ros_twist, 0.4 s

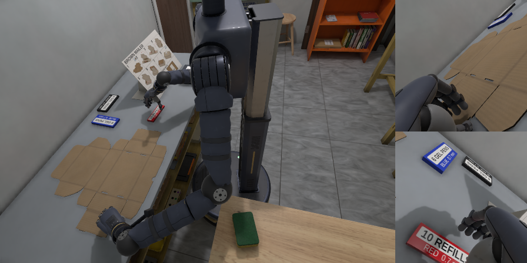R 412 -185 812, 0 0 -100, 93 -36 0, 66, tips 15 6 125, 21 86 125, 4 87 125, -12 87 122, -27 87 109. L 474 430 780, 34 -27 -90, -70 57 -43, 17, tips 15 -33 124, 21 -65 126, 4 -64 125, -12 -66 122, -28 -68 109. Base. Camera 54 734 1583, 10 -67 -73, -99 -2 -12

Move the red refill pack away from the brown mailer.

right_twist: {linear: {x: 0.002, y: 0.001, z: -0.075}, angular: {x: 0.00, y: 0.02, z: 0.02}}
right_gripper: {position: 0.054}
right_thumb: {thumb_x: 0.000, thumb_y: 0.005, thumb_z: 0.000}
right_index: {index_x: 0.000, index_y: -0.014, index_z: 0.000}
right_middle: {middle_x: 0.000, middle_y: -0.014, middle_z: 0.000}
right_ring: {ring_x: 0.000, ring_y: -0.014, ring_z: 0.000}
right_little: {little_x: 0.000, little_y: -0.013, little_z: 0.000}
left_twist: {linear: {x: 0.000, y: 0.000, z: 0.000}, angular: {x: 0.00, y: 0.00, z: 0.00}}
left_gripper: {position: 0.037}
left_thumb: {thumb_x: 0.000, thumb_y: 0.007, thumb_z: -0.001}
left_index: {index_x: 0.000, index_y: 0.000, index_z: 0.000}
left_middle: {middle_x: 0.000, middle_y: 0.000, middle_z: 0.000}
left_ring: {ring_x: 0.000, ring_y: 0.000, ring_z: 0.000}
left_little: {little_x: 0.000, little_y: 0.000, little_z: 0.000}
cmd_vel: {linear: {x: 0.000, y: 0.000}, angular: {z: 0.000}}
